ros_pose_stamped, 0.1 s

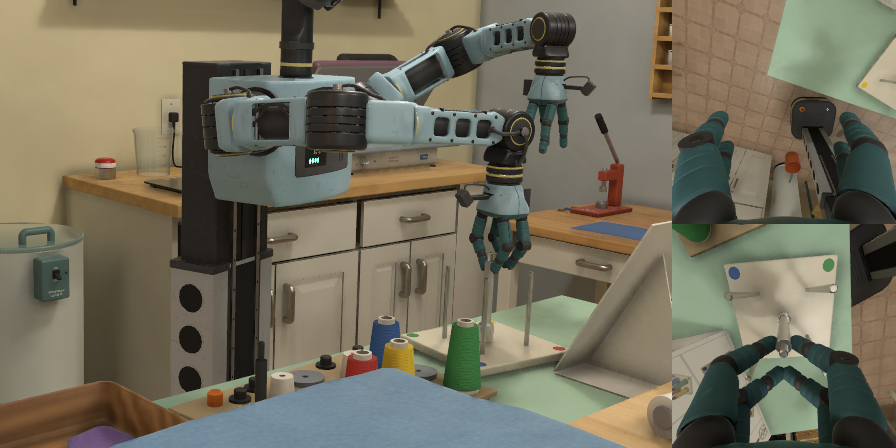R 508 -80 152, 0 0 -100, -86 51 0, 10, tips 19 -13 131, 19 13 131, -19 5 128, -19 -6 128. L 449 300 315, 0 0 -100, 0 -100 0, 112, tips 19 66 131, 19 -66 131, -19 -66 131, -19 66 131. Base. Camera 1075 -1655 524, -48 86 -19, 87 49 3
right_pose: {position: {x: 0.5075, y: -0.0800, z: 0.1523}, orientation: {x: -0.492, y: 0.870, z: -0.002, w: 0.001}}
right_gripper: {position: 0.0097}
right_thumb: {thumb_x: 0.0186, thumb_y: -0.0130, thumb_z: 0.1305}
right_index: {index_x: 0.0186, index_y: 0.0129, index_z: 0.1313}
right_middle: {middle_x: -0.0186, middle_y: 0.0048, middle_z: 0.1281}
right_ring: {ring_x: -0.0186, ring_y: -0.0058, ring_z: 0.1283}
left_pose: {position: {x: 0.4489, y: 0.2998, z: 0.3151}, orientation: {x: 1.000, y: 0.000, z: -0.001, w: 0.001}}
left_gripper: {position: 0.1117}
left_thumb: {thumb_x: 0.0186, thumb_y: 0.0661, thumb_z: 0.1310}
left_index: {index_x: 0.0186, index_y: -0.0661, index_z: 0.1310}
left_middle: {middle_x: -0.0186, middle_y: -0.0661, middle_z: 0.1310}
left_ring: {ring_x: -0.0186, ring_y: 0.0661, ring_z: 0.1310}
base: {forward: 0.0000, left: 0.0000, turn_left: 0.000}

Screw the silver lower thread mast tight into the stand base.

right_pose: {position: {x: 0.5152, y: -0.0902, z: 0.1528}, orientation: {x: -0.157, y: 0.988, z: -0.003, w: -0.001}}
right_gripper: {position: 0.0000}
right_thumb: {thumb_x: 0.0190, thumb_y: 0.0048, thumb_z: 0.1216}
right_index: {index_x: 0.0186, index_y: -0.0161, index_z: 0.1153}
right_middle: {middle_x: -0.0186, middle_y: -0.0141, middle_z: 0.1161}
right_ring: {ring_x: -0.0186, ring_y: 0.0141, ring_z: 0.1163}
left_pose: {position: {x: 0.4487, y: 0.2996, z: 0.3154}, orientation: {x: 1.000, y: 0.000, z: -0.001, w: 0.000}}
base: {forward: 0.0001, left: 0.0002, turn_left: 0.000}
